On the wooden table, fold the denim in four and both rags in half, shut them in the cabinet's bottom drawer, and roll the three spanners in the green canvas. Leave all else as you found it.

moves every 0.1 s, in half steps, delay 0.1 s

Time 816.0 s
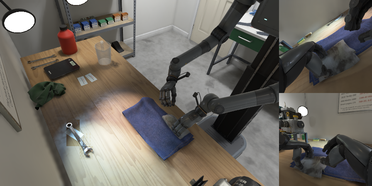C546 R548686408514566426427457447021t517528624i525566625m506566625r486566621e625626497 L559702381481598505581513557055t517489623i527418624m506418625r484418621e670621383

R524504461510502493500
R514500476
R504500493501500499500
hold
hold
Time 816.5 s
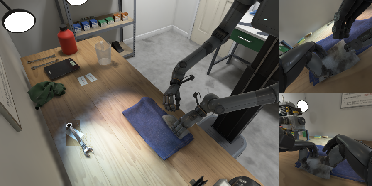C546 R553687401516569430424463446021t517528624i525566625m506566625r486566621e626627496 L559702381480598505581513557055t517489623i527418624m506418625r484418621e670621383

R500506497
R500510494
R502512493e489498500
R503514494e486498502
R502514496e486498500
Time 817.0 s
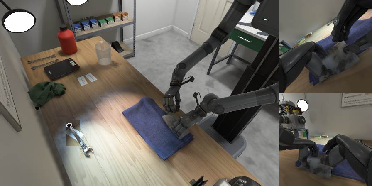C546 R553689400516569430424463446021t517528624i525566625m506566625r486566621e625626495 L559702381480598505581513557055t517489623i527418624m506418625r484418621e670621383

R500514494e489498497
R500514494e490500493
R503514494
R502512493
R502514493e489498491
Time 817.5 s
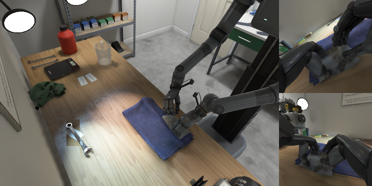C546 R553693399516569430424463446021t517528624i525566625m506566625r486566621e622626494 L559702381481598505581513557055t517489623i527418624m506418625r484418621e670621383

R500514494e486496494
R499512496e489498494
R495508494e488498493
R490502493
R486500494
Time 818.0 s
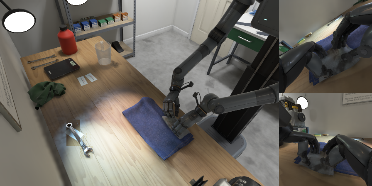C546 R552696397516569430424463446021t517528624i525566625m506566625r486566621e619626491 L559702381481598505581513557055t517489623i527418624m506418625r484418621e670621383

R486498494
R486498494
R486498494
hold
hold
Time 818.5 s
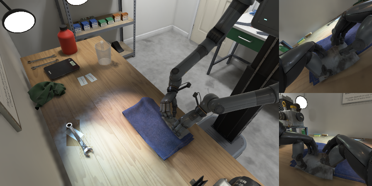C546 R548696395516569430424463446021t517528624i525566625m506566625r486566621e616625488 L559703381481598505581513557055t517489623i527418624m506418625r484418621e670621383

hold
hold
R500504500
R500506500500502500500
R500506500
R500506500
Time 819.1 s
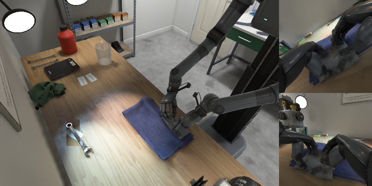C546 R548696395516569429424463447021t517528624i525566625m506566625r486566621e616625488 L559703381481598505581513557055t517489623i527418624m506418625r484418621e670621383

R497502497
R493500496
R492500497
R492498497
R493498496
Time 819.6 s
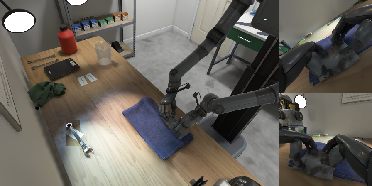C546 R547697395515569429424463447021t517528624i525566625m506566625r486566621e614624486 L559703381481598505581513557055t517489623i527418624m506418625r484418621e670621383

R493500496
R493500496
R492498497
hold
hold
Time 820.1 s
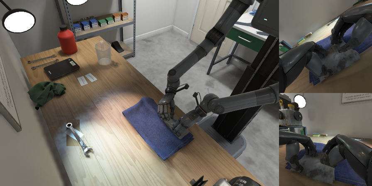C546 R545697394515569429424463447021t517528624i525566625m506566625r486566621e613624484 L559702381481598505581513557055t517489623i527418624m506418625r484418621e670621383

hold
R499470501 L501470501500498503500
R496444504 L503442500497498506500
R495440515506500503500 L512434492497500511500
R491446528511504506500 L519438488498502515500e559520513
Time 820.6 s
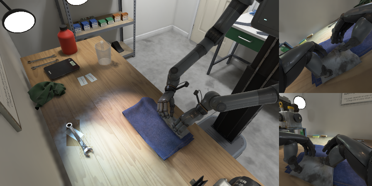C546 R544691394515569429424463447021t517528624i525566625m506566625r486566621e614624489 L559696381478598504581515557055t517489623i527418624m506418625r484418621e674623383

R488452528512506507500 L520454487498502513500e554522567
R488454525511506506500 L513478488498500507500e529514566
R489468518507504504500
hold
R499500499 L499502499
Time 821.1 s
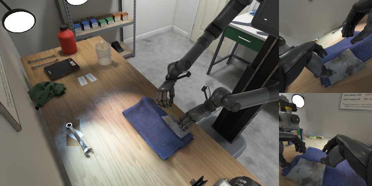C546 R542678401509576436424463446021t517528624i525566625m506566625r486566621e616623502 L562686378470595503579523556055t517489623i527418624m506418625r484418621e684626391

hold
hold
hold
hold
R499500501 L501500501
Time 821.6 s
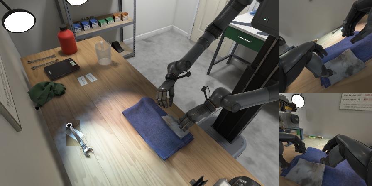C546 R542678401508576436424463446021t517528624i525566625m506566625r486566621e616623502 L562686378470595503579523556055t517489623i527418624m506418625r484418621e684626392

hold
hold
R501500501
hold
R501494501503500500500t500497500i500503500m500503500r500503500 L503494497498500504500e507500488
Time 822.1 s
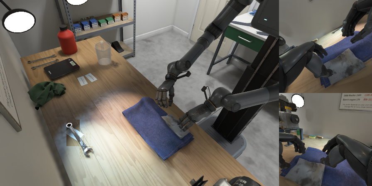C546 R541678401508576436424463446021t517528624i525566625m506566625r486566621e616623502 L562687378470595503579523556055t517489623i527418624m506418625r484418621e685627392

R500480503510502502500t500491500i501508500m500508500r499509500 L507482490497502514500e526502457
R500466506517506503500t500486500i501513500m500514500r499511500 L513472488496504523500e540502449
R501460507521508505500i501511500r499511500 L517468486496506525500e544500459
R500458508521508505500 L517466486495506527500e542500472
R497460511518506505500 L513466488495506527500e539500477
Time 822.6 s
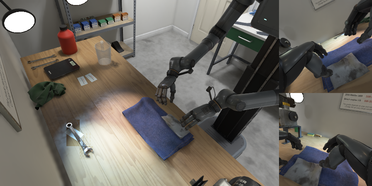C546 R541672402505583444423467445044t517517624i526577625m506578625r485576621e624626499 L564681376457590501576536554055t517489623i527418624m506418625r484418621e692627383

R495462513518506505500e513504493 L512468489495506527500e536500486
R495462510521506505500e501500499 L510470488495506527500e534500495
R497458508521506505500t500497500i500503500m500502500r500503500 L515466484496506525500e533498491
R497448508518504505500t500492500i501508500m500508500r499508500 L524458472501506518500e537488457
R496438507515504505500t500490500i501510500m500510500r499510500 L529450467505508511500e539476425
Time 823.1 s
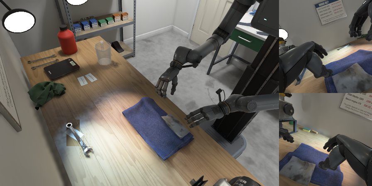C546 R540661406498592460421474445050t517513624i527580625m506580625r484580621e627627496 L567672372436577501568556547055t517489623i527418624m506418625r484418621e702627379

R494436505515504505500 L532450464508510509500e538466415
R494436505517502503500 L531450463510510510500e537462419
R493438507515502502500m500501500 L530450464510508510500e534458428
R494436508514502503500 L530450464507508510500e533456433
R494438508515502505500 L531450466507510510500e533454442
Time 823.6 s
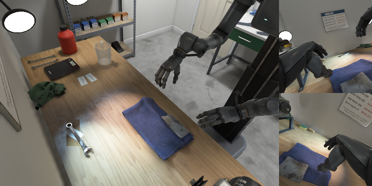C546 R538643408493597476420480444070t516504624i527590625m506590625r484590621e621626493 L576656362428569512565560546055t517489623i527418624m506418625r484418621e714615355

R496446507514502503500 L529456470507508507500e528460457
R497468503 L516474482504504504500e516478479
R499492501503500500500 Le504494496
R499500501
hold
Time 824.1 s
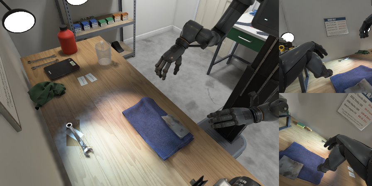C546 R537634409491598483419483443070t516503624i527590625m506590625r484590621e617625491 L581649357426565518565561545055t517489623i527418624m506418625r484418621e718610349

hold
hold
R502500496 L502502496
hold
L499500499
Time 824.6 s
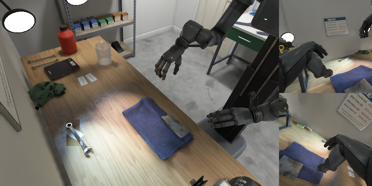C546 R537634409491598483419483443070t516503624i527590625m506590625r484590621e617625491 L581649356426565518565561545055t517489623i527418624m506418625r484418621e718610349

hold
hold
hold
hold
L498496504500502503500
L497492508500504506500
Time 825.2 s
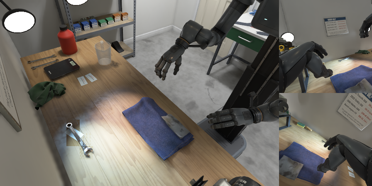C546 R537634409491598483419483443070t516503624i527590625m506590625r484590621e617625491 L581649357426564518564562545055t517489623i527418624m506418625r484418621e718610350

L494488514498508507500
L491482520500510508500e496504501
L489478524500512511500e494506503
L491476528498516513500e495508510
R500500500 L490476534498518513500e497512514
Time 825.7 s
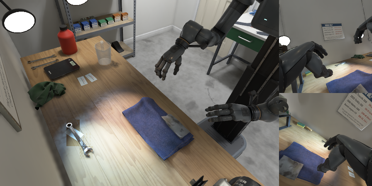C546 R537634409491598483419483443070t516503624i527590625m506590625r484590621e617625491 L578644362422558525563568538055t517489623i527418624m506418625r484418621e717612351

L492474538498522513500
L494476544498524510500
L496478542497524506500e494512517
L497482544494526503500e494514522
L501488542493526498500e492516524
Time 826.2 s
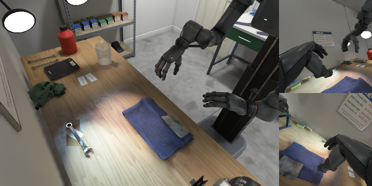C546 R537634409491598483419483443070t516503624i527590625m506590625r484590621e617625491 L577638373425553540564574523055t517489623i527418624m506418625r484418621e716615355

L503492538492524494500e492516524
L503498533490522490500e492516524
L505504526489518483500e492516527
L505508514488512478500e492516527
L506510503485504475500e492516527
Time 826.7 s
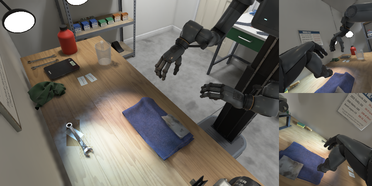C546 R537634409491598483419483443070t516503624i527590625m506590625r484590621e617625491 L579638383442565549575566501055t517489623i527418624m506418625r484418621e713620363

L507512493485498473500e492514527
L506510483487492471500
L507508472487484471500
L508504465487476471500e492512527
L510500458487472474500e492510524
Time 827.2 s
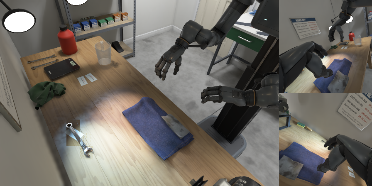C546 R537634409491598483419483443070t516503624i527590625m506590625r484590621e617625491 L581641377458584534590543504055t517489623i527418624m506418625r484418621e711623370

L511496454488468476500e491508525
L513492449489464480500e491508525
L514486448491462484500e492508524
L517484451492462486500e492508521
L517482454492464488500e494506517
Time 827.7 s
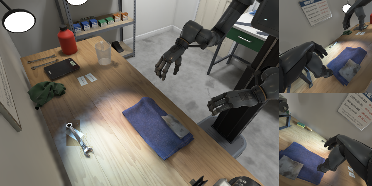C546 R537634409491598483419483443070t516503624i527590625m506590625r484590621e617625491 L585639363467593514591528531055t517489623i527418624m506418625r484418621e709625376

L517482460493468493500e495504515
L517482465493470496500e497504514
L515484469494474497500e497504511
L512488478497480497500e497502508
L509492483499486499500
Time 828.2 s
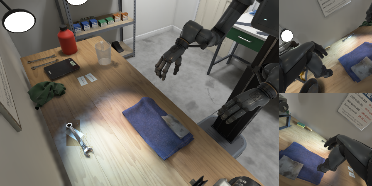C546 R537634409491598483419483443070t516503624i527590625m506590625r484590621e617625491 L590635353469595502581526553055t517489623i527418624m506418625r484418621e707626380

L505494490497492500500
L503498497
hold
hold
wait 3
L499500501
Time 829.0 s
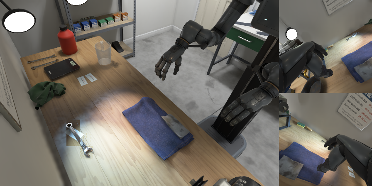C546 R537634409491598483419483443070t516503624i527590625m506590625r484590621e617625491 L590634352469595499579526555055t517489623i527418624m506418625r484418621e707626381

hold
hold
hold
R513490496491500511500t500504500i500495500m500495500r500496500 L507488499494500508500t500494500i500505500m500505500r500505500
R529480492484500524500t500509500i499490500m500489500r501490500 L513478499488500517500t500488500i499511500m500511500r501511500
R536474491482502528500t500511500i499489500m500488500r501489500 L517474498485500522500t500492500i499508500m500509500r501508500
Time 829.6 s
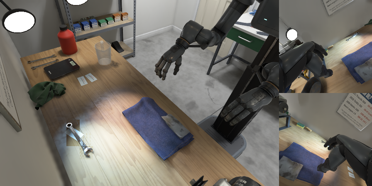C546 R538633409488597481420479444069t517504624i527589625m506589625r484589621e619625492 L590633351467594498578529555053t517488623i527419624m506418625r484418621e709626381

R536474491481502526500t500510500i499489500m500488500r501489500e548506531 L519474496484500524500t500491499m500502499r500505500
R534476490481500526500t500510500i499489500m500489500r501488500e540500540 L516474496485500522500t500501500i500501500m500502500r500502500
R531478490481500526500t500509500i500495500m500495500r500494500e547500530 L511478498485500519500t500498500i500503500m500503500r500503500
R529480490481500526500t500508500i500495500m500495500r500495499e550500522 L510478496484500521500t500495499i500504499m500502500r500503500
R529480490482500525500t501507499i500494499m500496499e546498517 L513480496487500521500t502479495i499512497m500505498
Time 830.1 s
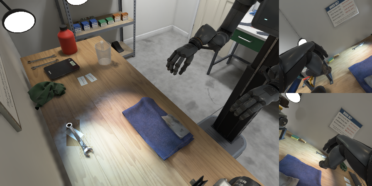C546 R547626406464586465429450450037t517519624i526573625m506572625r485572621e633627500 L594626350449585485570551549035t517479623i526427625m506427624r485428621e719626388

R521486494490500515500t500501500i500497500m500498500r500498500e529498511 L510486499493500512500t500501500i500499500m500500501
Rt500504499i500497499m500498499 Lt501493499i500504500m500504500
Rt500499500i500501500m500501500 L499500499499500501500t499510503i500495502m500500501
Ri500501500
hold
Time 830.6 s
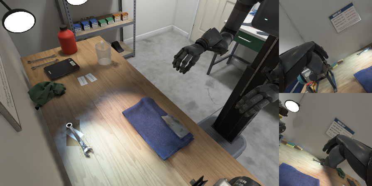C546 R551622404455578458436438455027t517525623i525568624m506569624r485570621e639627502 L596622350441578479565561545022t518470622i525433624m506431624r485430621e722625392

hold
hold
L503500500
R501500501 L501500499
hold
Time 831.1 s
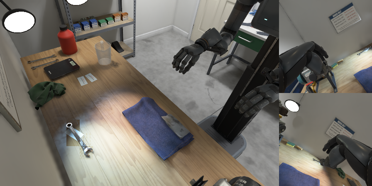C546 R551622404455579458436438455029t517524623i526569624m506570624r485570621e639627502 L596622349440578479564562545030t517476624i526430625m506430624r485430621e722625393

hold
hold
hold
R500508500e499508501 L500508500e500508497
R500522500e499524501 L500524500e500524497
R500538500e500538500 L500538500e500538500
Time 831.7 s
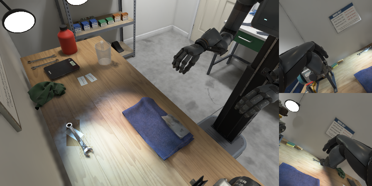C546 R551623404455579458435439455029t517524623i526569624m506570624r485570621e640627502 L596623349441578479565562545030t517476624i526430625m506430624r485430621e723625392

R500548500e504542499 L500548500e500542503
R500550500e506542500 L500550500e501542504
R500548500e503542500 L500548500e500542503
R500544500e500542500 L500542500e500542500
R500540500e500540500 L500540500e500542500
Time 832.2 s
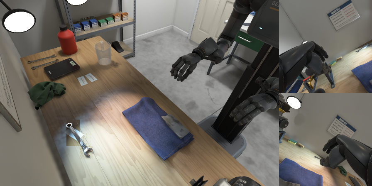C546 R551637404455579458435439455029t517524623i526569624m506570624r485570621e640640502 L596637349441578479565561545030t517476624i526430625m506430624r485430621e723639393

R500540500e500540500 L500540500e500540500
R500540500e500540500 L500540500e500540500
R500534500e497540500 L500534500e499540496
R500522500e493536501 L500522500e497538491
hold
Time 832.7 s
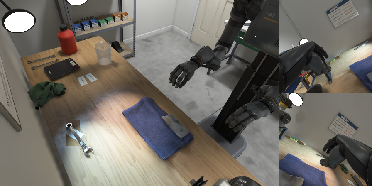C546 R551647404455579458435439455029t517524623i526569624m506570624r485570621e640649502 L596646349441578479565561545030t517476624i526430625m506430624r485430621e723647393

hold
hold
hold
hold
B500500498
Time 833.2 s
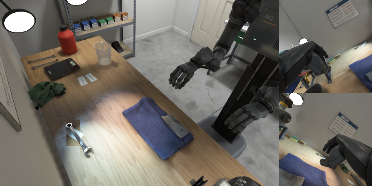C546 R551647404455579458436438455029t517524623i526569624m506570624r485570621e639651502 L596647349441578479565562545030t517476624i526430625m506430624r485430621e723650392

B500500492
B500500481
R500500503 L500500503 B500500468
B500500456
R498500504 L497500503 B500500447
